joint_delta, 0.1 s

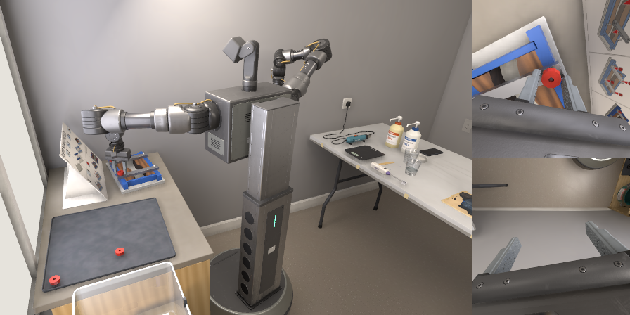R joints -11 123 9 121 -69 25 132, 364 -505 300, 0 0 -100, 0 100 0, 110. L joints 89 62 -105 101 -75 -3 86, 466 461 83, 1 0 -100, 67 74 1, 37. Torso joints 756. Base. Camera -939 873 869, 69 -57 -45, -62 -78 4

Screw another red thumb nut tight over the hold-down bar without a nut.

R500500500500500500499500 L520496469501512507795488 B500500500
